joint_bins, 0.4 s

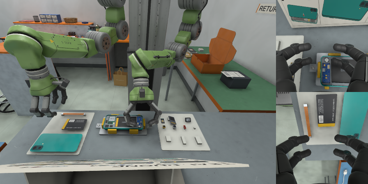R joints 26 -12 78 41 128 138 102, 473 -390 83, 0 0 -100, 100 0 0, 52, tips 18 -34 133, 18 34 133, -18 34 133, -18 -34 133. L joints -41 -21 65 59 126 91 -77, 529 -42 55, 61 6 -79, 0 -100 -7, 44, tips 18 30 131, 18 -30 131, -18 -30 131, -18 30 131. Torso joints 739. Base. Camera 861 -71 440, -82 2 -57, 0 100 3

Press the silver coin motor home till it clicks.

128 128 128 128 128 128 128 107 128 128 128 128 128 128 128 128 128 128 128 128 127 128 129 123 112 135 121 89 128 128 128 128 128 128 128 128 128 128 128 128 128 128 128 128
